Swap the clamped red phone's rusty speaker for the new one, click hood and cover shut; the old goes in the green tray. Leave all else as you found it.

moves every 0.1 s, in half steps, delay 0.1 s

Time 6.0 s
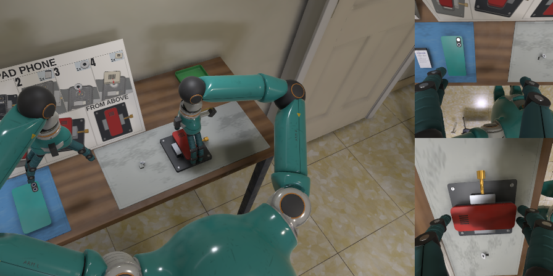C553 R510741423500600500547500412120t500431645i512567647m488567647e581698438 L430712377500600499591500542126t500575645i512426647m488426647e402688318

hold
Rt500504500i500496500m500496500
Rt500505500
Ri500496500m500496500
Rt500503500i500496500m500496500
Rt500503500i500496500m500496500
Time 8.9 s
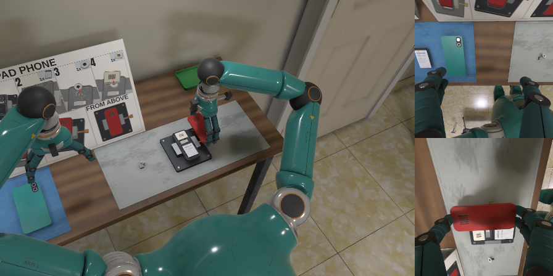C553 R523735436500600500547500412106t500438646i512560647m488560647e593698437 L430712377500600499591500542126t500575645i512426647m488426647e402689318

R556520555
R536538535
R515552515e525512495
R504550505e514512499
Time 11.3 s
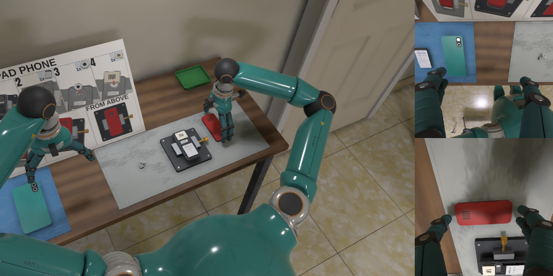C553 R534744447500600500547500412118t500432646i512567647m488567647e606704435 L430712377500600499591501542126t500575645i512426647m488426647e402689318

R500474500
hold
hold
hold
R493484496t500508500i500492500m500492500
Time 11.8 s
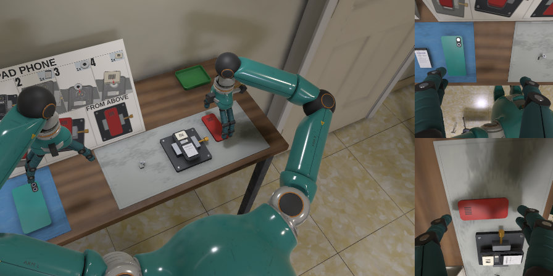C553 R534739447500600500547500412118t500432646i512567647m488567647e605703435 L430712377500600499591500542126t500575645i512426647m488426647e402689318

R482468491t500512500i500488500m500488500
R467474482i500489500m500489500e469480504
R453490473t500507500i500489500m500489500
R446498469t500504500i500489500m500488500
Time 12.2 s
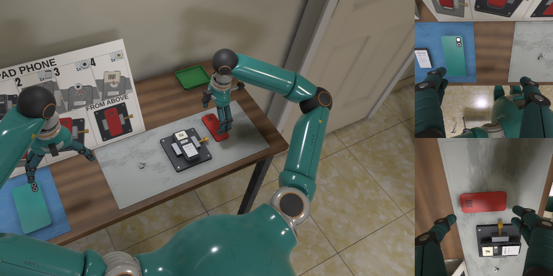C553 R530735445500600500547500412097t500442646i512557647m488557647e600700436 L430712377500600499591501542126t500575645i512426647m488426647e402689318

R446500469t500504500i500489499m500488498
R446500469t500506500i500489494m500488493
R446500469t500508500i500488489m500488487
R446500469t500509497i500487485m500488486e449490502
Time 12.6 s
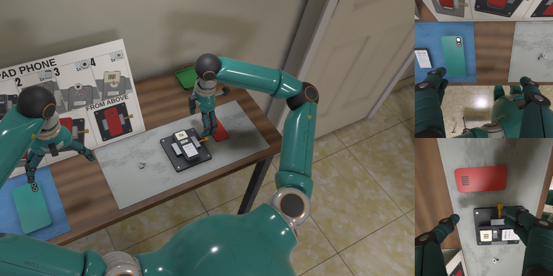C553 R518735438500600500547500412078t500448646i512544645m488542644e590699438 L430712377500600499591501542126t500575645i512426647m488426647e402688318

R448502470t500509494i500489489m500490490e453488499
R459512475t500509490i500490494m500490495
R473520483t500510488i500491499m500491499
R486516492t500511489i500495500m500495500
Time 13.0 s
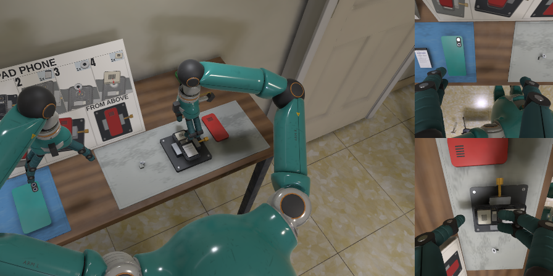C553 R508736432500600500547500412052t500460640i512529631m488528631e579697438 L430712377500600499591501542126t500575645i512426647m488426647e402688318

Rt500509493i500496500m500496500
Rt500507497
Rt500505500
Rt500505500
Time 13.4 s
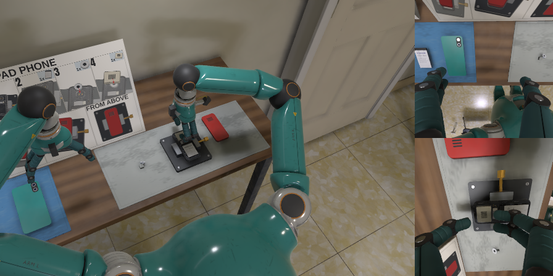C553 R506738431500600500547500412034t500471629i512523631m488522631e578698438 L430712377500600499591501542126t500575645i512426647m488426647e402688318

Rt500505500
Rt500506498i500497499m500498499
Rt500500499i500499500m500499500
R500502500t500500501m500501500
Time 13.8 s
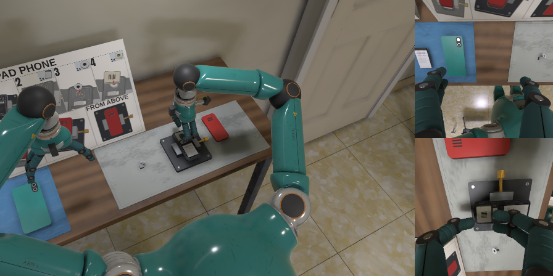C553 R506738431500600500547500412027t500477629i512522631m488521630e578698438 L430712377500600499591500542126t500575645i512426647m488426647e402688318

R501514498t500499501i500501500
R501526498
R500528500
R500524500
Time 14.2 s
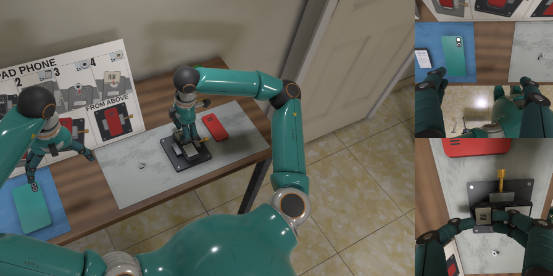C553 R506741430500600500547500412027t500477630i512521631m488522630e578699439 L430712377500600499591500542126t500575645i512426647m488426647e402688318

hold
R500504500
Rm500500501
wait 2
R500500500
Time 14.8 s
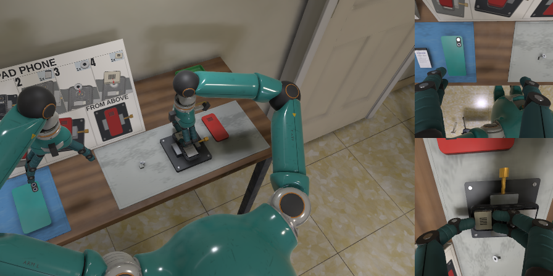C553 R506743430500600500547500412027t500477629i512521630m488521631e578701439 L430712377500600499591500542126t500575645i512426647m488426647e402688318

R500498500i500500501
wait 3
R499500502496500498500t500505500i500495500m500495500
R499498502493500496500
R499500502i500494499m500494499
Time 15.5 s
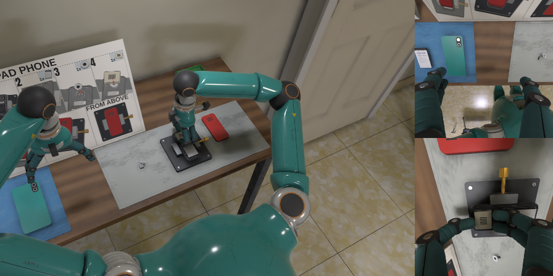C553 R506743430500600499547499412026t500478629i512521631m488521631e578701439 L430712377500600499591500542126t500575645i512426647m488426647e402688318

R500500500498500499500t500499499i500499499m500499499
Rt500503498i500496498m500497498
Rt500504497m500497498
Rt500505498i500496498m500496498
Ri500495498m500495498
Rt500506497i500494498
R499498502t500507497m500494498
R499496502
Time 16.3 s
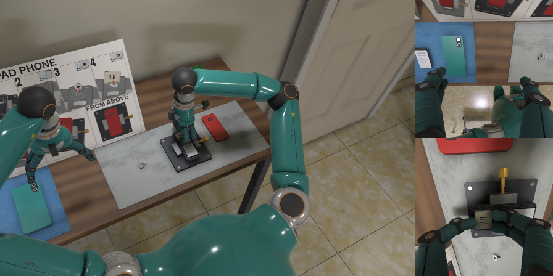C553 R506743430502600497547496412022t500480630i512519631m488519631e577701439 L430712377500600499591500542126t500575645i512426647m488426647e402688318

Rt500508496i500493497m500493497
R500496500
R500498500t500508495i500492496m500492496
R500496500
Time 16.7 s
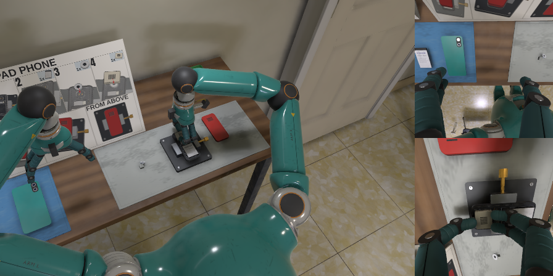C553 R506742431502600497547496412022t500480630i512519631m488519631e577701439 L430712377500600499591500542126t500575645i512426647m488426647e402688318

Rt500509495i500491496m500491496
R500498500
hold
R500498500
